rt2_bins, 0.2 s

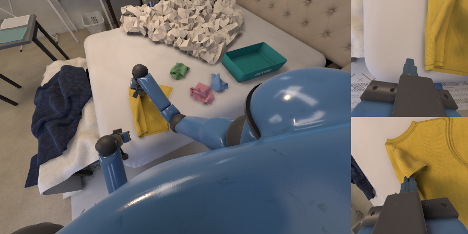R 661 -44 82, 34 19 -92, -35 -88 -31, 3. L 418 124 56, 49 -10 -87, -21 -98 0, 0. Base. Camera 88 -29 691, 42 -22 -88, -45 -89 0

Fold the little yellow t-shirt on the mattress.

0 131 116 123 140 118 144 251 128 128 128 128 128 128 254 128 128 128
